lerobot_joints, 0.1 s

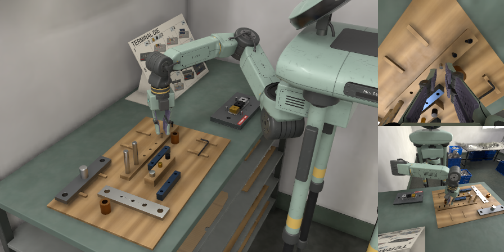R joints 49 109 -79 119 -68 90 112, 619 98 917, 0 0 -100, -65 -76 0, 18. Torso joints 604. Base. Camera -77 1091 1707, 43 -72 -54, -86 -51 1
{"j1.pos": 49.2, "j2.pos": 109.4, "j3.pos": -78.8, "j4.pos": 118.6, "j5.pos": -67.7, "j6.pos": 90.1, "j7.pos": 111.7, "grip.pos": 15, "t1.pos": 604.2, "forward.pos": 0.0, "left.pos": 0.0, "turn_left.pos": 0.0}

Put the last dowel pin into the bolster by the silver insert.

{"j1.pos": 49.3, "j2.pos": 109.2, "j3.pos": -79.2, "j4.pos": 118.8, "j5.pos": -68.1, "j6.pos": 89.8, "j7.pos": 111.6, "grip.pos": 15, "t1.pos": 604.2, "forward.pos": -0.1, "left.pos": 0.0, "turn_left.pos": 0.0}
